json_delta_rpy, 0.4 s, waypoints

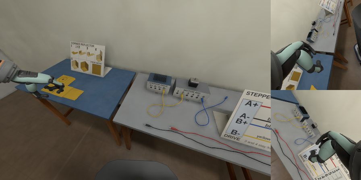R 245 -447 334, 0 0 -100, 100 -1 0, 14, tips 14 21 91, 14 58 92, 5 37 62. L 326 322 333, 0 0 -100, -57 82 0, 14, tips 14 -21 90, 15 -58 91, 5 -37 62. Base. Camera 102 4 599, 70 3 -71, 4 -100 0

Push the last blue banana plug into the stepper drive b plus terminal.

{"right": {"position": {"x": 0.7, "y": -0.5, "z": -0.4}, "thumb": {"thumb_x": 0.1, "thumb_y": -0.2, "thumb_z": 0.0}, "middle": {"middle_x": 0.0, "middle_y": -0.6, "middle_z": 0.1}}, "left": {"position": {"x": 0.7, "y": -0.5, "z": 0.0}, "thumb": {"thumb_x": 0.0, "thumb_y": 0.2, "thumb_z": 0.0}, "index": {"index_x": 0.0, "index_y": 0.4, "index_z": -0.1}, "middle": {"middle_x": 0.0, "middle_y": -0.2, "middle_z": -0.5}}, "base": {"forward": 12.3, "left": -15.5, "turn_left": -9.1}}
